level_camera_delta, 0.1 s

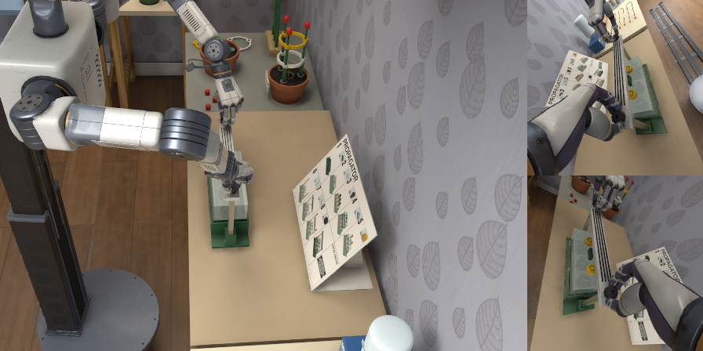R -8 1259 1197, 1 100 1, 45 -2 89, 22, tips 15 28 124, 24 66 125, 6 65 125, -10 43 56, -22 41 51. L -45 1260 1510, 0 100 0, -44 0 90, 21, tips 15 -29 124, 24 -65 125, 6 -66 125, -10 -43 56, -22 -41 51. Camera 2295, 5 71 70, 100 -7 0

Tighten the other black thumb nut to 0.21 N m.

R499500498499536500485t503513497i498492498m500495498r500500500l500500500 L499500500500540500485t501481493i499510497m500509497r500500500l501501501
